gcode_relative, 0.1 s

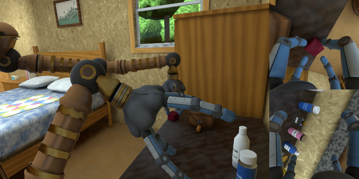R 660 -491 238, 77 -33 -54, 22 -67 71, 195, tips 0 -110 179, 109 0 179, 0 109 179, -109 0 179. L 899 60 62, 0 0 -100, -92 -40 0, 67, tips 0 43 179, 43 0 179, 0 -43 179, -43 0 179. Camera 425 -836 473, 26 93 -27, 96 -29 -7

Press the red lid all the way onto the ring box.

T2 G91 G1 X0.0 Y-0.2 Z0.4 A0.0 B0.0 C0.0 S66.5
